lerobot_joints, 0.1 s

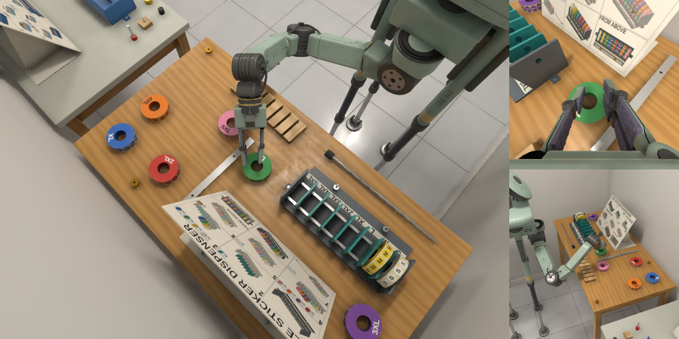R joints 90 68 -62 117 -81 82 -22, 680 -153 82, 50 50 -70, 71 -71 0, 31. Torso joints 582. Base. Camera 897 104 904, -22 -26 -94, -70 72 -3
{"j1.pos": 89.7, "j2.pos": 68.1, "j3.pos": -62.2, "j4.pos": 116.9, "j5.pos": -81.0, "j6.pos": 82.0, "j7.pos": -21.7, "grip.pos": 26, "t1.pos": 582.2, "forward.pos": 0.0, "left.pos": 0.0, "turn_left.pos": 0.0}

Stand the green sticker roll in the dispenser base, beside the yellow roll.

{"j1.pos": 89.7, "j2.pos": 68.1, "j3.pos": -62.2, "j4.pos": 116.8, "j5.pos": -81.0, "j6.pos": 82.1, "j7.pos": -21.8, "grip.pos": 26, "t1.pos": 582.2, "forward.pos": -2.6, "left.pos": 13.2, "turn_left.pos": 0.0}
